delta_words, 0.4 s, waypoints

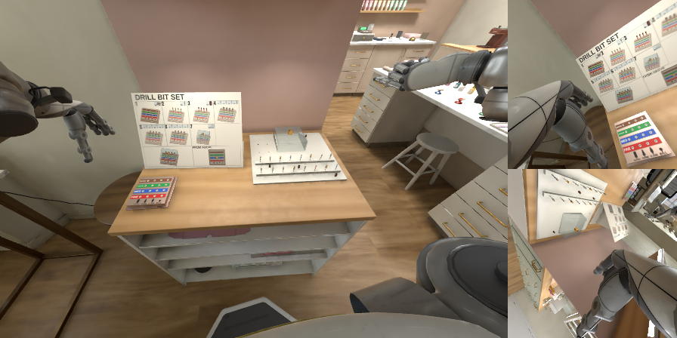R 441 156 574, 2 5 100, -93 38 0, 71, tips 9 -10 133, 17 107 136, 6 47 80, -11 43 71. L -421 277 378, 0 100 0, 24 0 -97, 104, tips 9 10 133, 25 -112 135, 6 -113 135, -11 -113 131. Base. Head -14 45. Camera 518, 0 71 71, 100 0 0

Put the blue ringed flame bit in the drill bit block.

R left 15 down 40 away 32 tipnear 12 cw 9 tipleft 22 open 1t500500500i500505498m500500500r500500500 L right 0 tipaway 0 B500500500 E501500
